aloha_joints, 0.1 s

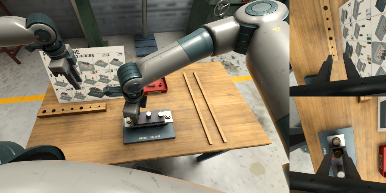R joints 94 -3 -108 118 -95 73 -150, 366 105 143, 0 0 -100, 100 2 0, 32. L joints 108 74 -115 127 89 -81 -19, 449 401 208, 0 0 -100, 95 31 0, 34. Torso joints 854. Base. Head 12 56. Camera 125 18 687, 55 11 -83, 20 -98 0
[1.886, 1.287, -2.006, 2.221, 1.555, -1.409, -0.337, 0.26, 1.637, -0.045, -1.880, 2.058, -1.667, 1.269, -2.621, 0.25, 0.854, 0.000, 0.000, 0.000, 0.201, 0.977]

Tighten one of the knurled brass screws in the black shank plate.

[1.886, 1.288, -2.006, 2.222, 1.555, -1.410, -0.337, 0.26, 1.637, -0.045, -1.879, 2.059, -1.665, 1.269, -2.620, 0.03, 0.854, 0.000, 0.000, 0.000, 0.201, 0.977]
